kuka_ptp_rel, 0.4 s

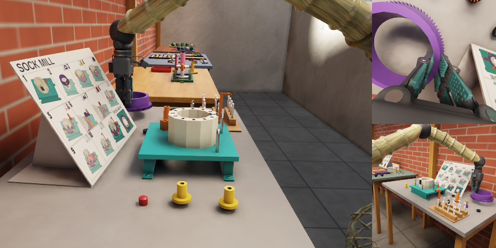R joints 118 -12 -38 71 44 -63 -34, 913 -365 83, -1 1 -100, 1 100 1, 13. Torso joints 545. Base. Camera 657 751 346, 3 -95 -30, -100 -4 3

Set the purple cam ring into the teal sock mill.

PTP_REL {A1 9.58, A2 -1.59, A3 4.75, A4 3.67, A5 -6.78, A6 -3.04, A7 14.79}
GRIP(7.0)
